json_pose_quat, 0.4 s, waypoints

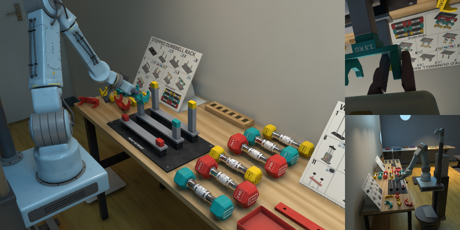R 491 215 153, 77 -1 -63, 1 100 1, 21. Base. Camera -183 -962 745, 53 70 -47, 79 -61 -2
{"arm": {"position": [0.491, 0.215, 0.153], "rotation": [0.428, 0.008, 0.904, 0.001], "gripper": 0.021}, "base": [0.000, 0.000, 0.000]}

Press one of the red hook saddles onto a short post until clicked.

{"arm": {"position": [0.482, 0.233, 0.195], "rotation": [0.416, -0.014, 0.909, 0.004]}}
